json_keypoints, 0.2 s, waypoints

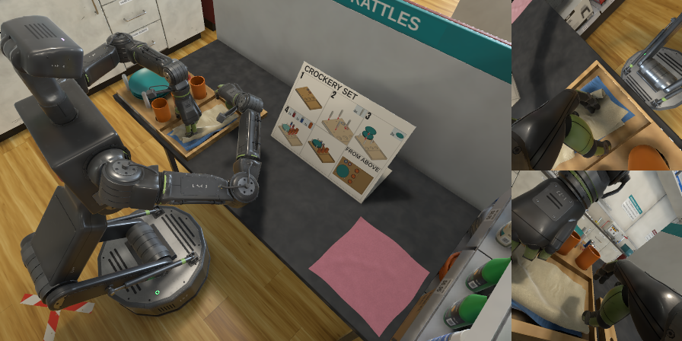R 521 16 879, 13 41 -90, 6 91 42, 62, tips 15 8 124, 24 86 126, 6 86 125, -10 40 66, -21 39 60. L 356 66 841, -2 43 -90, 4 90 43, 62, tips 15 -8 124, 24 -85 125, 7 -85 126, -10 -40 66, -21 -39 59. Base. Camera 18 -760 1753, 37 44 -82, 76 -65 0
{"right": {"points": [504.9, -33.2, 986.8, 518.8, -21.5, 861.3, 523.3, 53.2, 895.8], "thumb": [15.0, 8.3, 124.3], "index": [24.0, 85.6, 125.6], "middle": [6.2, 85.7, 125.4], "ring": [-9.8, 40.1, 66.2], "little": [-21.4, 39.2, 59.8]}, "left": {"points": [358.7, 14.3, 949.7, 357.4, 102.7, 858.8, 354.1, 28.6, 823.8], "thumb": [14.7, -8.3, 124.5], "index": [23.8, -85.2, 125.3], "middle": [6.7, -85.3, 125.5], "ring": [-9.6, -40.4, 65.8], "little": [-21.4, -39.1, 59.5]}, "base": [0.0, 0.0, 0.000]}

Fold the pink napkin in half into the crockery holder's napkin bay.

{"right": {"points": [505.2, -32.7, 991.7, 519.1, -20.8, 866.2, 523.6, 53.5, 900.5], "thumb": [15.2, 8.7, 124.2], "index": [23.9, 85.3, 125.6], "middle": [5.9, 85.6, 124.9], "ring": [-9.9, 40.1, 66.3], "little": [-20.8, 39.3, 59.2]}, "left": {"points": [358.2, 14.0, 958.8, 357.0, 102.4, 867.9, 353.6, 28.4, 832.9], "thumb": [14.9, -7.8, 124.0], "index": [23.8, -85.3, 125.3], "ring": [-9.6, -40.5, 65.5], "little": [-20.9, -39.6, 59.2]}, "base": [0.0, -0.2, 0.000]}
